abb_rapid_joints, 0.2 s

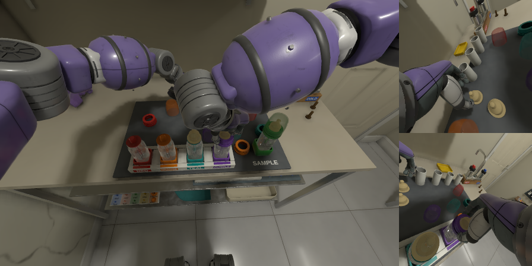R joints 132 22 -112 125 76 -103 155, 417 -89 144, 0 -1 -100, 59 -80 1, 44, tips 14 17 124, 24 76 125, 6 77 125, -10 43 56. L joints 115 16 -111 58 108 -34 -13, 661 6 75, 1 0 -100, -66 75 0, 42, tips 15 -18 124, 24 -76 126, 7 -76 125, -10 -40 66. Torso joints 416. Base. Head -3 53. Camera 166 -4 489, 61 -3 -80, -5 -100 0
T_ROB_R: MoveAbsJ [131.5,21.5,-112.2,124.7,75.8,-102.7,155.0], vmax, fine, tool0;
T_ROB_R: g_MoveTo 44.2;
T_ROB_R: Set_thumb [14.5,17.3,124.0];
T_ROB_R: Set_index [24.0,76.1,125.1];
T_ROB_R: Set_middle [6.4,76.7,125.0];
T_ROB_R: Set_ring [-10.1,42.8,55.7];
T_ROB_L: MoveAbsJ [115.5,15.7,-111.1,57.8,108.2,-34.2,-13.1], vmax, fine, tool0;
T_ROB_L: g_MoveTo 42.3;
T_ROB_L: Set_thumb [14.9,-18.3,124.3];
T_ROB_L: Set_index [23.6,-75.7,125.7];
T_ROB_L: Set_middle [6.7,-75.6,125.3];
T_ROB_L: Set_ring [-10.0,-40.4,65.8];
Set_torso [416.4];
Set_base [0.0,0.0,0.0];
Set_head [-2.7,52.7];

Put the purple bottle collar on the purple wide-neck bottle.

T_ROB_R: MoveAbsJ [131.4,21.4,-112.2,124.5,75.9,-102.8,155.4], vmax, fine, tool0;
T_ROB_R: g_MoveTo 28.9;
T_ROB_R: Set_thumb [16.5,30.3,122.0];
T_ROB_R: Set_index [23.0,70.1,124.1];
T_ROB_R: Set_middle [6.4,70.7,123.0];
T_ROB_R: Set_ring [-10.0,42.6,55.9];
T_ROB_L: MoveAbsJ [115.5,15.7,-111.0,57.8,108.3,-34.2,-13.1], vmax, fine, tool0;
T_ROB_L: g_MoveTo 42.2;
T_ROB_L: Set_thumb [15.1,-17.9,124.3];
T_ROB_L: Set_index [23.6,-75.5,125.6];
T_ROB_L: Set_ring [-10.0,-40.6,65.6];
Set_base [0.0,0.1,0.0];
